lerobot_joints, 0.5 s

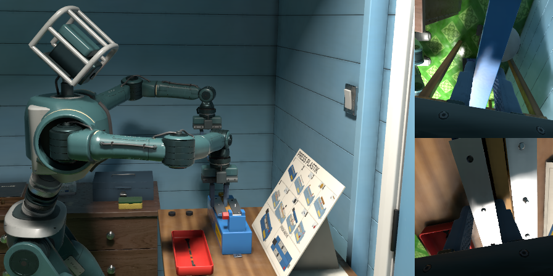R joints 90 21 -95 85 -90 85 -26, 498 -65 895, 0 0 -100, 100 0 0, 31. L joints 112 56 -115 77 103 -86 -73, 519 406 972, 0 -1 -100, 100 -1 0, 25. Torso joints 359. Base. Camera 230 -1763 1477, 13 97 -21, 99 -13 2
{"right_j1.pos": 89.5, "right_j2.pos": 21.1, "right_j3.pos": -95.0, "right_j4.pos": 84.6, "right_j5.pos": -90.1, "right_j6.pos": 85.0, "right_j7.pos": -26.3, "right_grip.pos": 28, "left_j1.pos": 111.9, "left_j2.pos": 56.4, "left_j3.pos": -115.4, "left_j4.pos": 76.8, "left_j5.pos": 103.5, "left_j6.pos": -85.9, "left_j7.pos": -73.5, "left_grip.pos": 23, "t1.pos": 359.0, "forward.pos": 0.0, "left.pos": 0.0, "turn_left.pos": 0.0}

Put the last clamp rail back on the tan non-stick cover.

{"right_j1.pos": 89.3, "right_j2.pos": 21.1, "right_j3.pos": -95.1, "right_j4.pos": 84.4, "right_j5.pos": -90.3, "right_j6.pos": 84.8, "right_j7.pos": -26.4, "right_grip.pos": 0, "left_j1.pos": 112.0, "left_j2.pos": 56.4, "left_j3.pos": -115.4, "left_j4.pos": 76.8, "left_j5.pos": 103.5, "left_j6.pos": -86.0, "left_j7.pos": -73.5, "left_grip.pos": 0, "t1.pos": 359.1, "forward.pos": -0.2, "left.pos": 0.0, "turn_left.pos": 0.0}
